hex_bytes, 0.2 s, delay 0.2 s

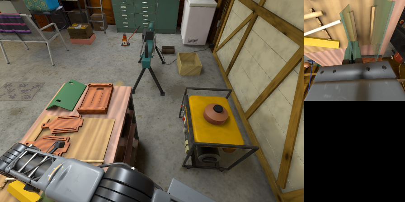R -363 573 120, 0 100 -5, 100 -1 -6, 2. Base. Head 28 48. Camera 1556, 0 74 67, 100 0 0

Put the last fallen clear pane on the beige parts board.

8057FC80480180D801FF3800800800800800
